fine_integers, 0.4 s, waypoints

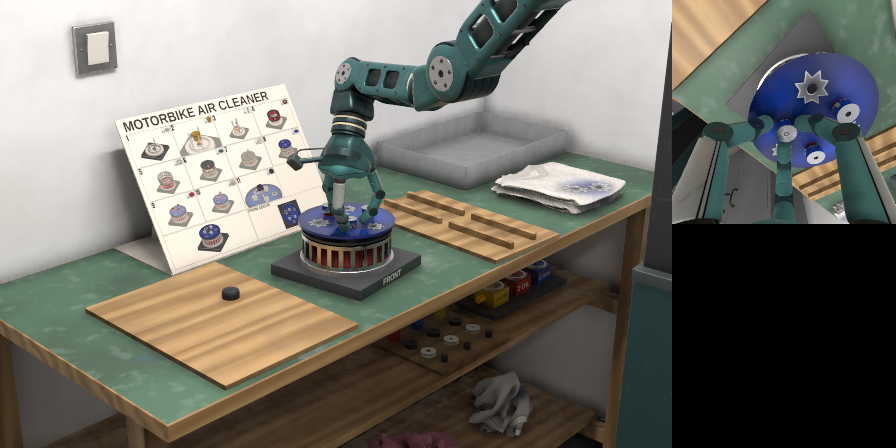R 541 -63 920, 5 -12 -99, 36 -92 13, 31, tips 0 -24 152, 20 12 152, -21 12 152. Base. Camera -536 1197 1541, 62 -70 -36, -75 -66 0
54104,-6347,92013,29650,5566,381,3093,0,-2376,15190,2042,1179,15194,-2075,1198,15176,0,0,0

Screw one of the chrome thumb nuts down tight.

53992,-6528,92068,24160,18486,1165,3173,0,-2379,15204,2120,1266,15289,-2132,1273,15223,-1,0,-2
